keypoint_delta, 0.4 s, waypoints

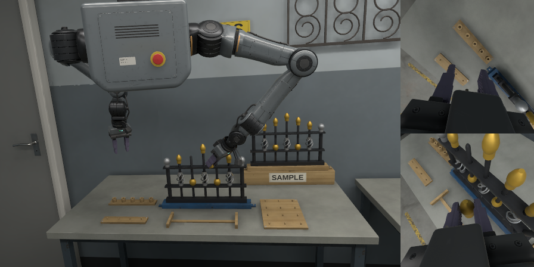R 22 448 1279, -55 70 45, 63 0 77, 26. L -404 394 1392, -9 98 18, 87 0 48, 44. Base. Camera 1468, -1 24 97, 100 6 0

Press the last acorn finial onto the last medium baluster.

R394477519550449605528449552 L500500500 B500500500
